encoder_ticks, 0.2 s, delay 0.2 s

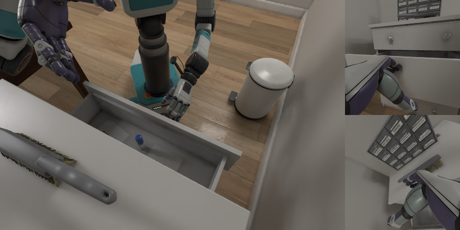R joints 64 48 -18 142 41 -100 149, 551 -183 504, 73 65 -21, 53 -74 -43, 93, tips 15 -10 122, 21 103 119, 4 105 123, -13 105 119, -28 101 98. L joints -1 14 -26 118 39 -31 7, 423 -55 81, 13 -73 -67, -91 18 -37, 93, tips 15 10 122, 21 -103 119, 4 -104 123, -13 -106 119, -28 -102 98. Torso joints 171. Camera 805 -126 659, -51 14 -85, 29 96 -2
2781,2593,1843,3665,2515,912,3747,93,15,-10,122,21,103,119,4,105,123,-13,105,119,-28,101,98,2031,2206,1758,3390,2493,1700,2126,93,15,10,122,21,-103,119,4,-104,123,-13,-106,119,-28,-102,98,171

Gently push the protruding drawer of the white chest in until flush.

2782,2593,1844,3665,2517,912,3747,93,15,-10,122,21,103,119,4,105,123,-13,105,119,-28,101,98,2133,2168,1700,3312,2410,1697,2218,93,15,10,122,22,-106,118,5,-107,123,-13,-106,119,-28,-101,98,171
